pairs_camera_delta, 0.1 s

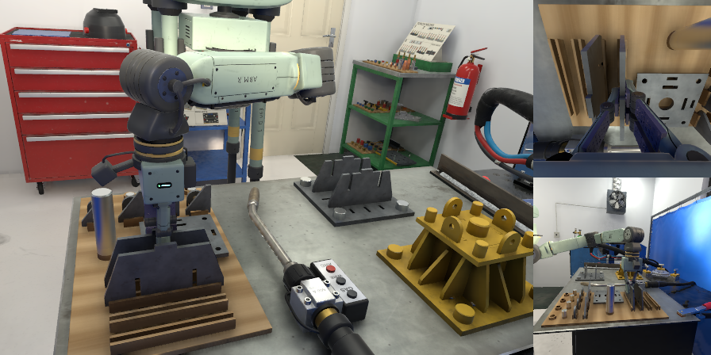R -155 102 593, -8 91 41, -36 -41 84, 6. Base. Camera 432, 8 -91 -40

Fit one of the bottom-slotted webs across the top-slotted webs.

position x=+5 y=-29 z=-9 rotation rx=-0.3 ry=-0.3 rz=-0.1 grip=-6 | base forward=+0 left=+0 turn_left=+0.0
